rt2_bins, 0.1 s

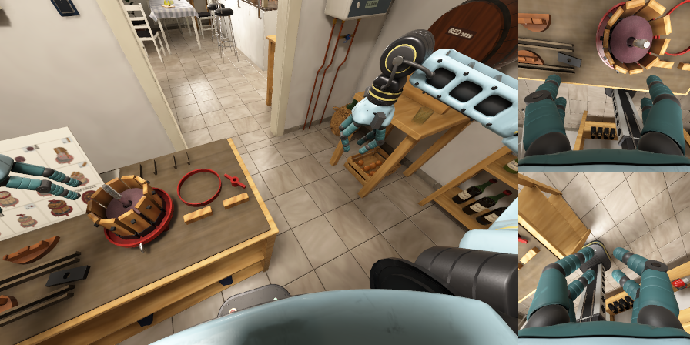R 415 -377 1123, -1 0 -100, -44 -90 0, 25, tips 19 -21 131, 19 21 131, -19 20 131, -19 -20 131. L 401 376 1153, 0 0 -100, 27 -96 0, 112, tips 19 66 131, 19 -66 131, -19 -66 131, -19 66 131. Base. Camera 127 -23 1461, 60 -15 -79, -25 -97 0

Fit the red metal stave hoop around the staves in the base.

0 128 128 128 128 128 128 199 128 128 128 128 128 128 128 128 128 128 128 128 128 128 128 128 128 128 0 128 128 128 128 128 128 128 128 128 128 128 128 128 119 125
